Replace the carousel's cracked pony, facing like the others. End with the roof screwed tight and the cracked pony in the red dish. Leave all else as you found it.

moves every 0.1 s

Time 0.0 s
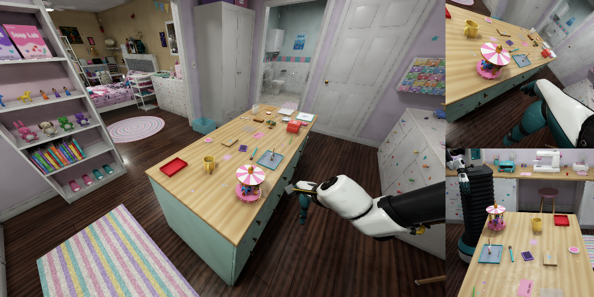C535 R565620328498600500517500599096t515488623i521606624m504606625r487607622l472604602e591508266 E509534

R498501502
hold
Ri501500500r500489501l500498501
Ri502500500m501500500r500458494l502476507
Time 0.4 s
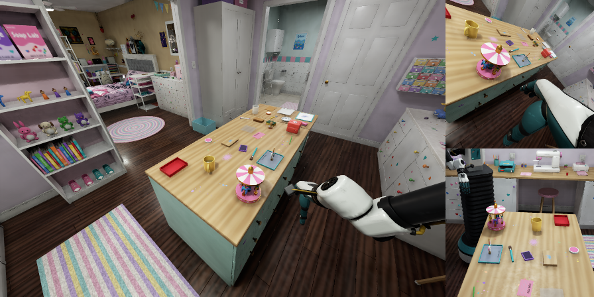C535 R565620328498600500517500599096t515488623i522605624m504606625r487599622l472602603e591508266 E509534

Ri502500500m502500500r502437467l506446496
Rm502500500r503450448l507439468
Rr502478457l505462455
Rl501489465
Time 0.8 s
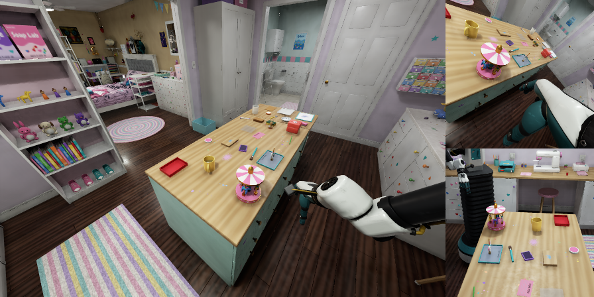C535 R565620328498600500517500599096t515488623i523606624m506606625r490540572l479537570e592508266 E509534

Rl500500486
Rr500500498l501500496
Rr500500498l501500498
R499499503r500500498
R500498504501500500500r500500498
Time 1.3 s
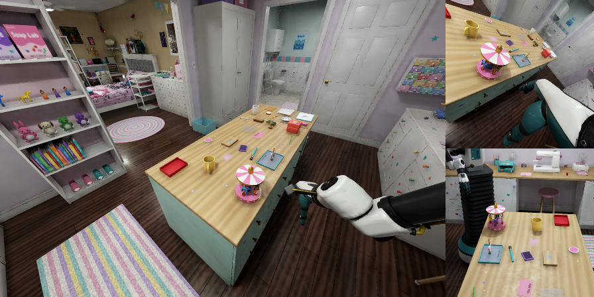C535 R565620328498600500517500599096t515488623i523606624m506606625r490539568l479538561e592508266 E509534

R501497505l500501499
R503496505502501501500
R504495506503501501500r500501499
R506494507503502502500l500501499
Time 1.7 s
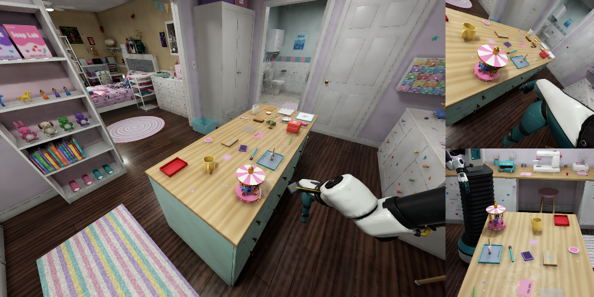C535 R567618329497600503518497598096t515488623i523606624m506606625r490540567l479539560e595509264 E509534

R508492508504502502500
R509491509504502502500
R510491509505502501500
R512490509506502502500
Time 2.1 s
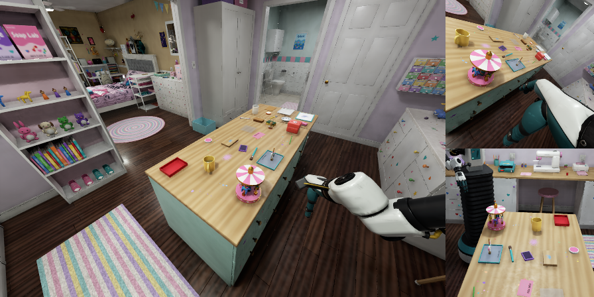C535 R571614332495599509521492597096t515488623i523606624m506606625r490540566l479539559e600512258 E509534

R514489509506502502500
R516489509506503502500
R516489509507503503500
R518488508508503503500
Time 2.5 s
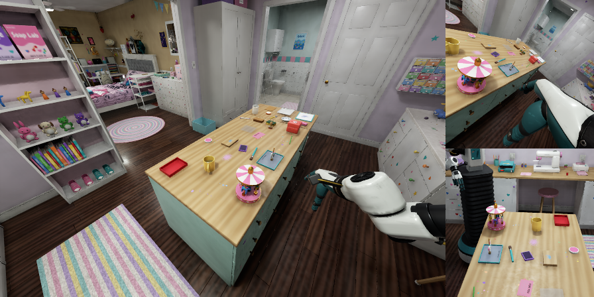C535 R578609335491598519525483595096t515488623i523606624m506606625r490540566l479539559e608517249 E509534

R519488508508504503500
R520489508507504503500
R521490507508504503500
R522491506508504503500
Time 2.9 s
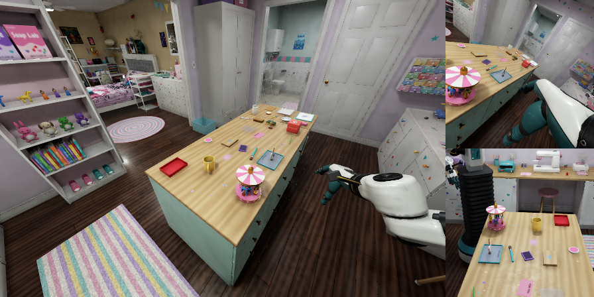C535 R587604338488595530531474592096t515488623i523606624m506606625r490540566l479539559e616527239 E509534

R523492505509505503500
R523493505509506503500
R523495504508506503500
R523497503508506504500
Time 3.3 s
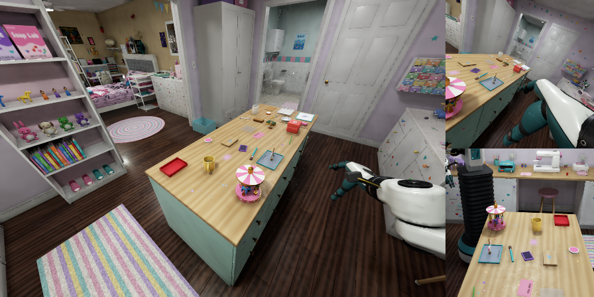C535 R597601339487589543539465585096t515488623i523606624m506606625r490540566l479539559e621540228 E509534

R522499503508506504500
R521502502508506504500
R521504502508506504500
R518506502508505504500
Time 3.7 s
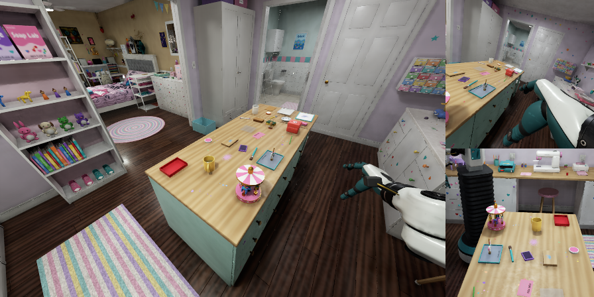C535 R607600338486583554548458577096t515488623i523606624m506606625r490540566l479539559e624558219 E509534

R516508502507505505500
R515510503508507509500e485577481
R511512506509509511500e473594489
R509515507507507503500e471580497
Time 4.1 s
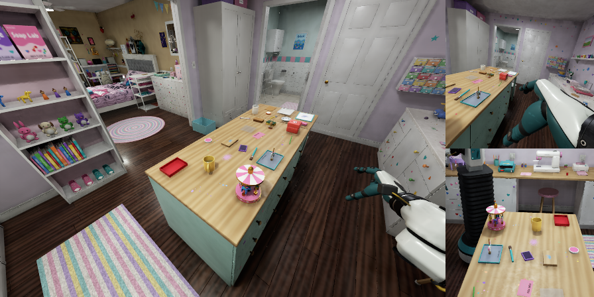C535 R614603338483574564560456567096t515488623i523606624m506606625r490540566l479539559e618587212 E509534

R507517508505506500500e475553501
R506517508504507501500e479536502
R504519508504507504500e479534504
R503519509503507505500
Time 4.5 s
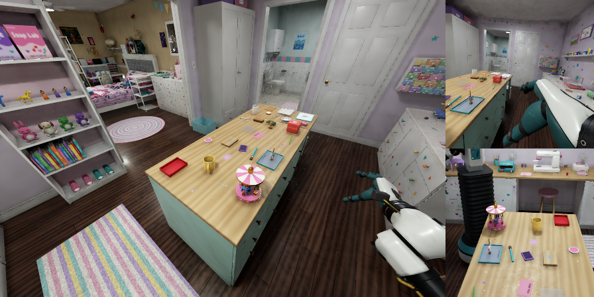C535 R617609339487570570565453559096t515488623i523606624m506606625r490540566l479539559e607608214 E509534

R501518510503507505500
R498518512502508505500
R496517514500508506500
R495517516499508506500
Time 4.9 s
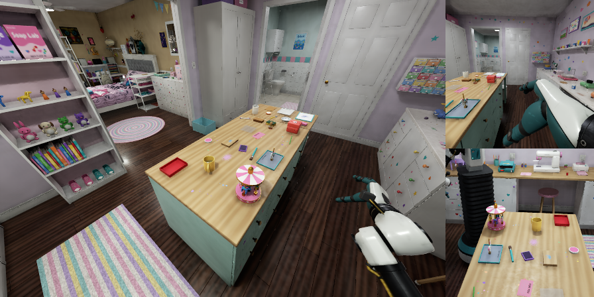C535 R618616343489567574575457551096t515488623i523606624m506606625r490540566l479539559e593623222 E509534

R493516517498507506500
R491515519496507506500
R488513520494507507500
R485511521493506507500
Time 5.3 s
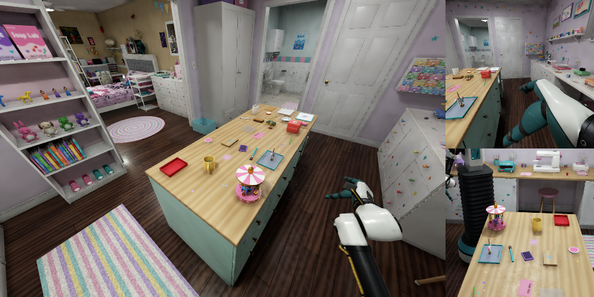C535 R615623350490569571584468543096t515488623i523606624m506606625r490540566l479539559e579631235 E509534

R481509522493504507500
R478506522492503507500
R475504522491502508500
R472501521491500508500
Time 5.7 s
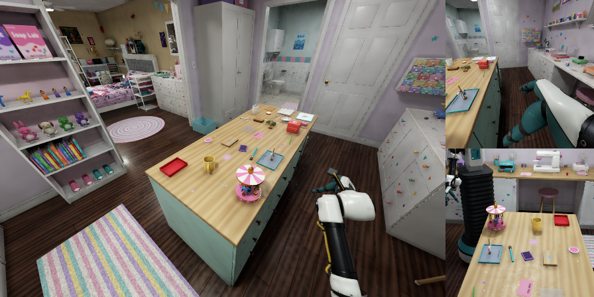C535 R608626357486575565589480542096t515488623i523606624m506606625r490540566l479539559e567633251 E509534

R470499520491499507500
R469496518492498506500
R469495517492497506500
R470493515493497505500
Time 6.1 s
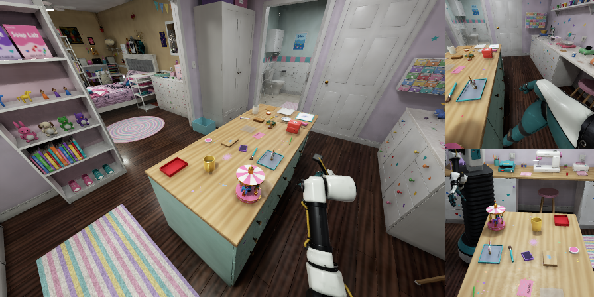C535 R594625365476581554589496546096t515488623i523606624m506606625r490540566l479539559e556630264 E509534

R471493513493497505500
R473492511494496504500
R476492510495496503500
R479493508496496503500
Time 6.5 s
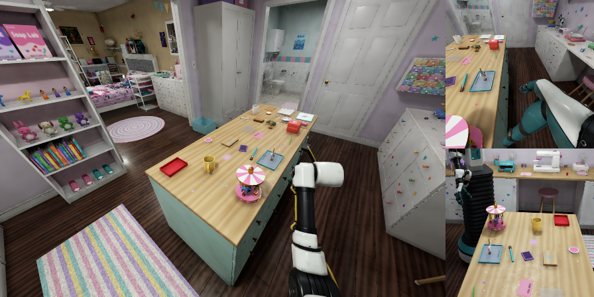C535 R583622369469583546586505550096t515488623i523606624m506606625r490540566l479539559e549625273 E509534

R482494506497497503500
R486496505498498502500
R490497504498499501500
hold
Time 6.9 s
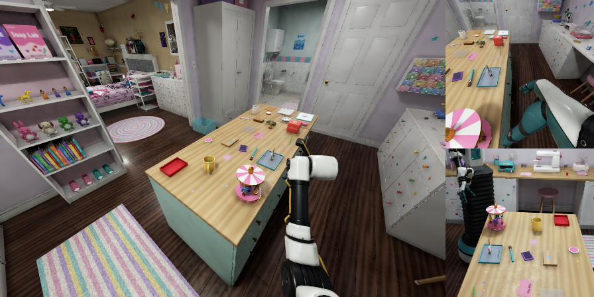C535 R577620370465584542585509552096t515488623i523606624m506606625r490540566l479539559e546623276 E509534

R498499502
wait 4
R498501502
R497501503
hold
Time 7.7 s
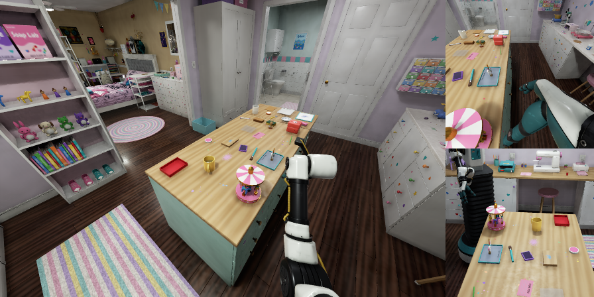C535 R577620371465584542585509552096t515488623i523606624m506606625r490540566l479539559e545622277 E509534

hold
hold
E496501
E478505
E448512
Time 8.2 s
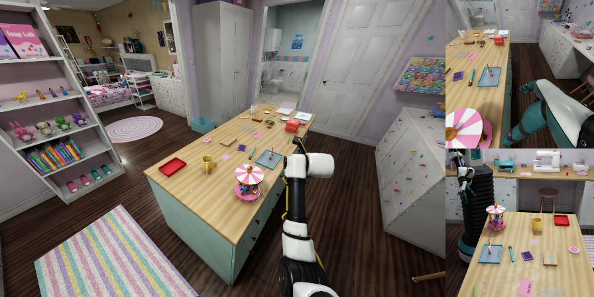C535 R573620373464584541583509554096t515488623i523606624m506606625r490540566l479539559e544622278 E508534

E414521
E386528
E370531
E369531
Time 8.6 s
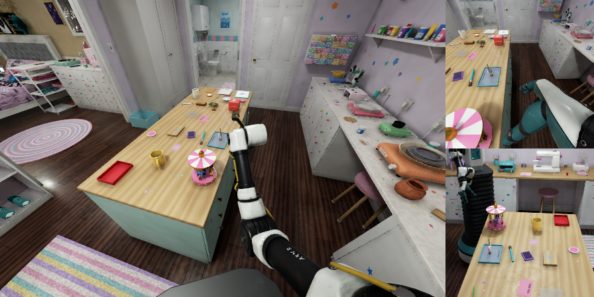C540 R517618390452584526559509580096t515488623i523606624m506606625r490540566l479539559e523620291 E488539

E382528
E409522
E444514
hold
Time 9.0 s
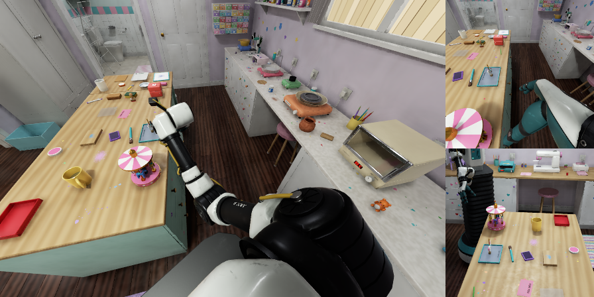C547 R435615379445584499512509599096t515488623i523606624m506606625r490540566l479539559e488617296 E458546

hold
hold
hold
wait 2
R499500500
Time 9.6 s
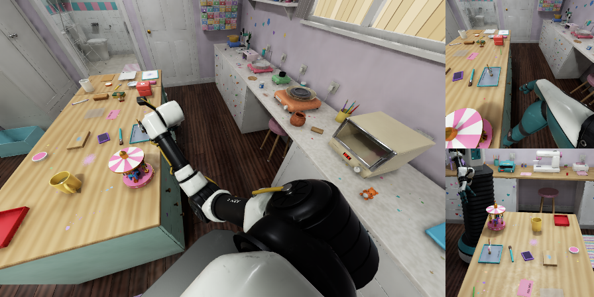C548 R430615377446584497509509599096t515488623i523606624m506606625r490540566l479539559e486617295 E456547

R499495500e509497506
R498487500e509489506
R498478500e509480506
R498474499e509476506
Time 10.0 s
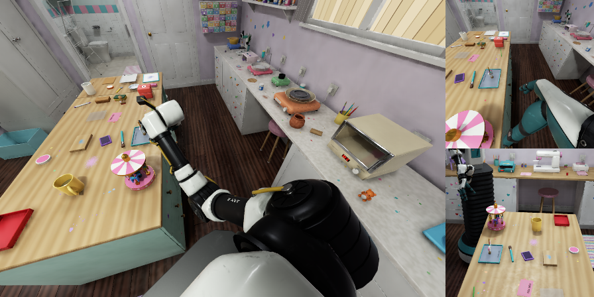C548 R429613377445584497509509599096t515488623i523606624m506606625r490540566l479539559e485618296 E456547

R498474500e509475506
R498477500e509477506
R498480500e510479506
R498482500e510481505
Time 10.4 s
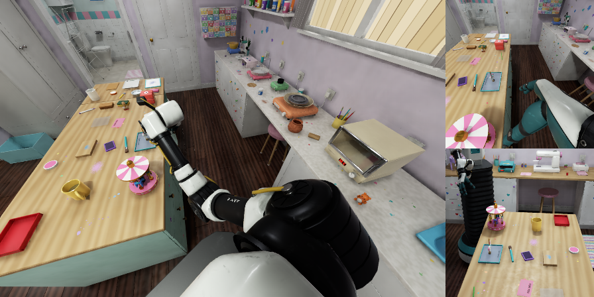C547 R428613378446584497509509599096t515488623i523606624m506606625r490540566l479539559e484617297 E456547

R498483500e510481505
R498487500e511483504
R498494500e511490504
hold
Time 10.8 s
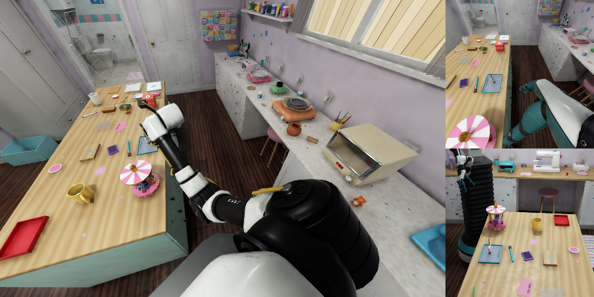C547 R428615379446584497509509599096t515488623i523606624m506606625r490540566l479539559e485617297 E456547

hold
hold
hold
hold
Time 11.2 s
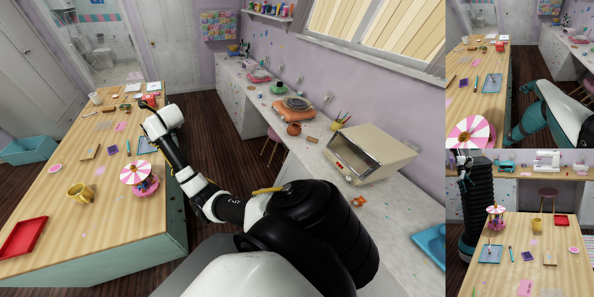C547 R428616379446584497509509599096t515488623i523606624m506606625r490540566l479539559e485617297 E456547

B501502502
B504510509
B508523520
B513536529
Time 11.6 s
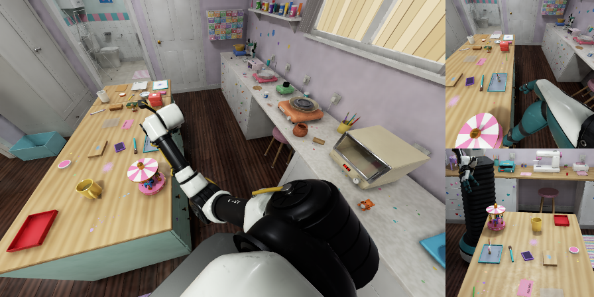C547 R428615378445584497509509599096t515488623i523606624m506606625r490540566l479539559e488617297 E456547

B516548539
B518555545
R505501502500500500500 B518558550
B518558551
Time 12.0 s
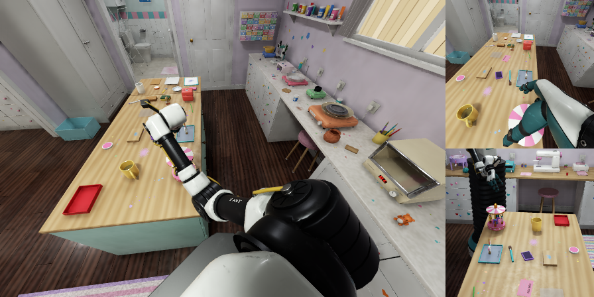C547 R431616380446584497509510599096t515488623i523606624m506606625r490540566l479539559e494618300 E456547

B518556550
B517552548
B515545542
R501500499 B513536533
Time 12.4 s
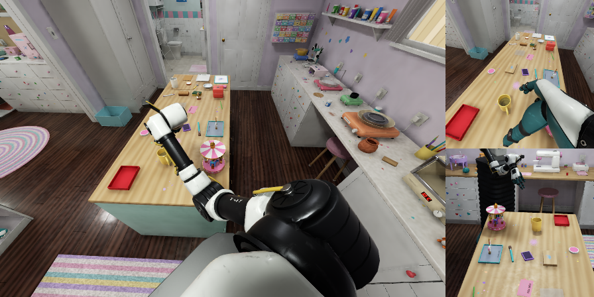C547 R431616381446584497509509599096t515488623i523606624m506606625r490540566l479539559e494618301 E456547

B510525522
B505513512
hold
hold
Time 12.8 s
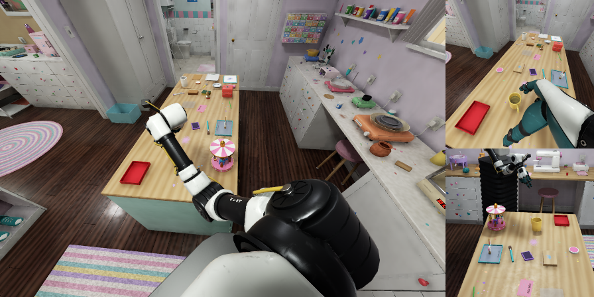C547 R431616381446584497509509599096t515488623i523606624m506606625r490540566l479539559e490618300 E456547

hold
hold
hold
hold
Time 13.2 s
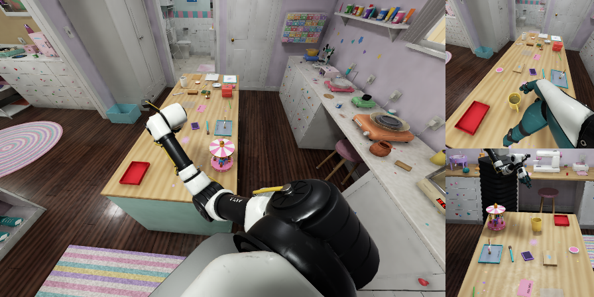C547 R431616381446584497509510599096t515488623i523606624m506606625r490540566l479539559e490618300 E456547

hold
R515501503498504496500t500506501i500490501m500493500
R531501508496508492500t500512501i500485501m500488500
R542500512495511489500t500514501i500487500m500488500
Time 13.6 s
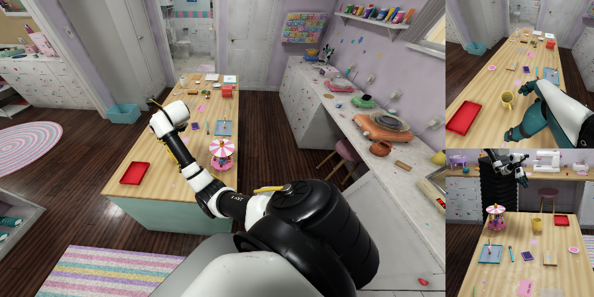C547 R439616383452587497517512598083t515497624i523593625m506597625r490540566l479539559e492618302 E456547

R546501513494513488500t500513500i501489500m500488500
R546502513494514488500t500513500i501488500m500488500
R546503512495514488500t500511500i500495500m500488500
R546503512496514487500t500505500i500495500m500495500
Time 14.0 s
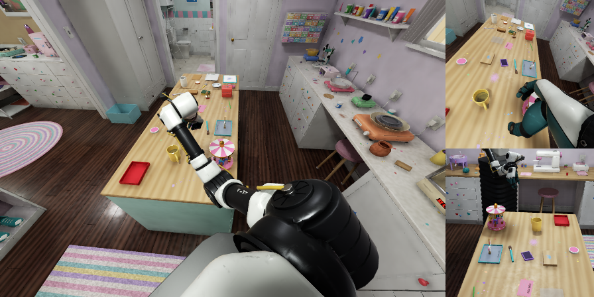C547 R459617389466594498538515591056t515512624i524582625m506583625r490540566l479539559e498616309 E456547

R547503513496514487500t500504500m500495500
R546503513497514487500t500509499i500494499m500496499r500500499
R547504513498514487500t500502500i500499500m500498500
R546505512498514488500t501511499i499494500m500494499r500500498l500500499
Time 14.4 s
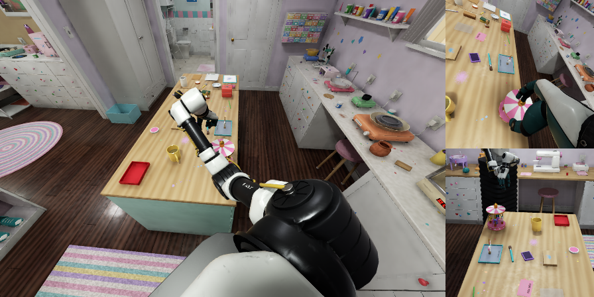C547 R479619394483599499557510581046t515517624i524578625m506579625r490540566l479539559e505614315 E456547

R546507512498515488500t500497500i500502500m500501500r500500501l500499500
R542509511499514488500i500502500m500501500r500500501
R536512510500512490500l501500501
R523517505501508493500
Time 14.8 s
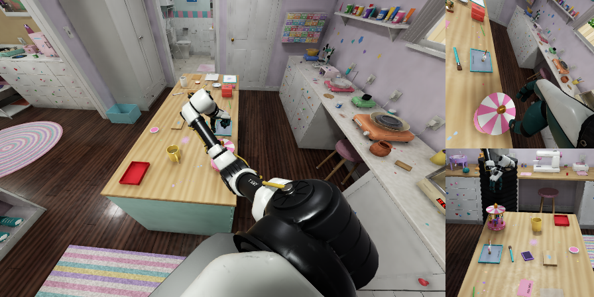C547 R496623399498600500573502569049t515515624i524579625m506579625r490540566l479539560e511612319 E456547

R510519502501504496500
R501514499
hold
hold
hold
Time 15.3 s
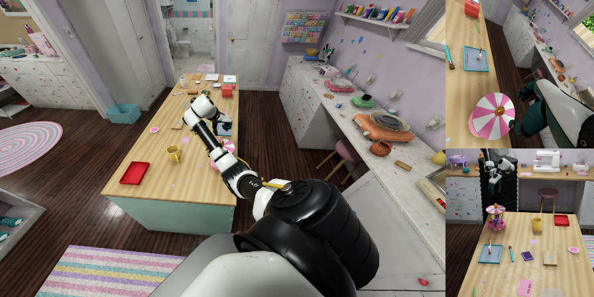C547 R497628400500600500574500567049t515515624i524579625m506579625r490540566l479539560e513614318 E456547

hold
hold
R501500498
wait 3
R500513503t500505500i500495500m500496500
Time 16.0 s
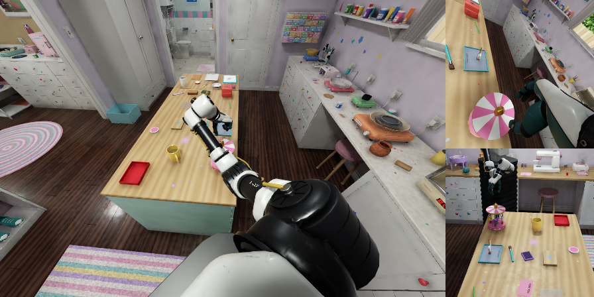C547 R498627399500600500574500568049t515515624i524579625m506579625r490540566l479539560e513614318 E456547

R500526507
R501533508t500505500i500498500m500499500
R500532506t501517497i499493499m500493498r500500498l500500498
R500530502t500506500i500497500m500497500r500500499l500500499
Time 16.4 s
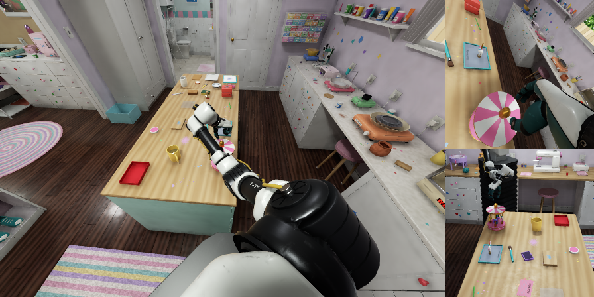C547 R498639403500600500574500567036t515523624i523574625m506575625r490540566l479539559e514616317 E456547

R499526500t501514497i499491498m500492498r500500497l500500498
R500523499t499491502i501503501m500503502r500500501l500500501
R500520499m500503501
R500517499
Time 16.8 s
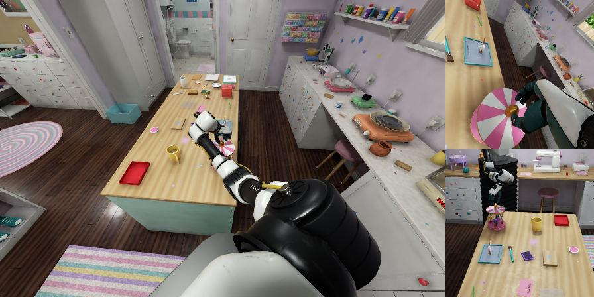C547 R498649403500600500574500568034t515524624i524573625m506573625r490540566l479539559e514617315 E456547

R499513499
R499508499
hold
hold
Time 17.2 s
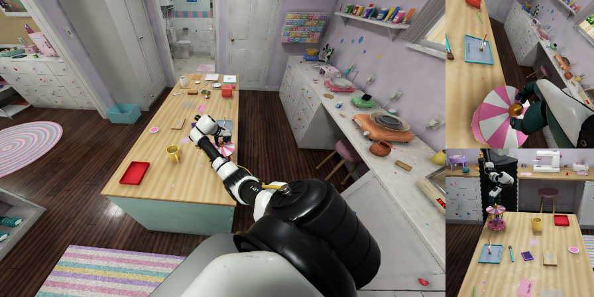C547 R498652403500600500574500568039t514520625i524574626m506574625r490540566l479539559e514618314 E456547

hold
Rt501507499i500494499m500495500
hold
R500500499500499500500t500506500i500494500m500495500
Rt500503500i500496500m500495500
R500501499500498500500t500503500i500496500m500495500
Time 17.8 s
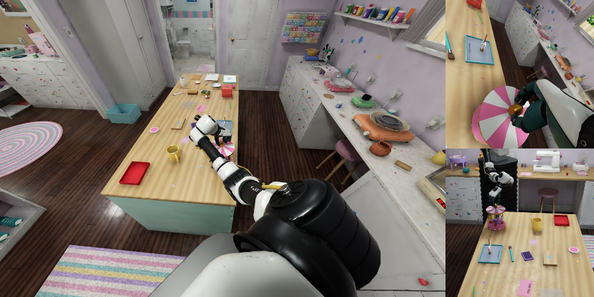C547 R498652403500600500573500568026t515526624i524567625m506568625r490540566l479539559e514618314 E456547

R500501499500497500500t500499500i500495500m500495500
R500500499500497500500i500496500m500495500
R500500499500496500500i500495500m500501500
R499500499500487500500t500502500i499499500m500499500
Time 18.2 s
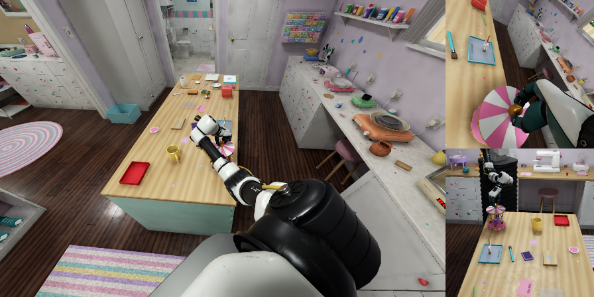C547 R498652403500600500570500571023t515525624i524563626m506564626r490540566l479539559e516619313 E456547

R499500498500477500500t500509498i499497499m500496498r500500499l500500499
R500500498500472500500t501515496i498494497m500492497r500500497l501500497
R500500499500470501500t500511497i499494498m500494498
R500500499500463501500t500512497i499493498m500494498r500500497l501501497
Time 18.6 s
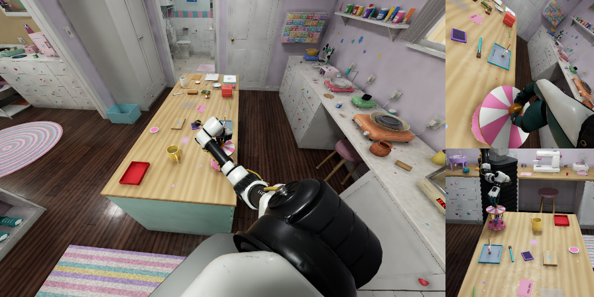C547 R498653403500600500545500589020t516528624i524563625m506563625r490540564l479539557e525622311 E456547

R500500499500456500500t500514496i499492498m500493497r500500497l501500498
R500500499500452500500t500516495i499491497m500492496r500500497l500500498
R500500499500451501500t500518495i499490497m499491497r500500497l500500498
R499500499500451501500r500500497l500500498
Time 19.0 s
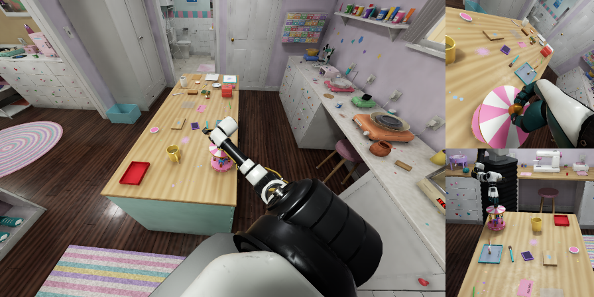C547 R498653403501600499476501597019t516528624i524562625m506563625r490540560l479540554e544620311 E456547

R499500499500451501500i498491497l500501498
R500500499500453501500m500491496r500501498l500501498
R500500499500454501500
R500500500500455500500
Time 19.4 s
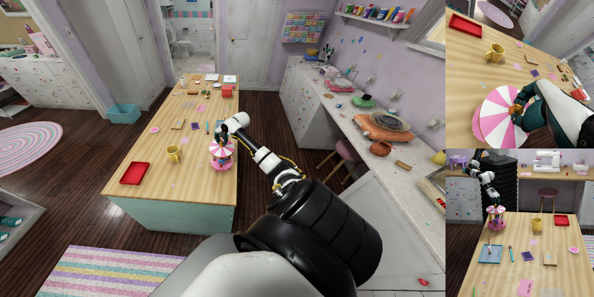C547 R498653403501600500420501560019t516529624i524562625m506563625r490541558l478541552e553611318 E456547

R500500500500456500500t500518494r500501499l500501499
R500500500499457501500
R500500500499459501500
R499499500500463500500t499518494r499501499
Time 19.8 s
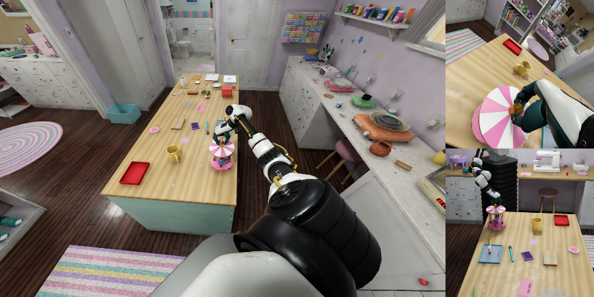C547 R498653403500600500400500505019t516529624i524562625m506563625r490542557l478542551e542603328 E456547

R499499499500477500500
hold
hold
R499499499500500500500
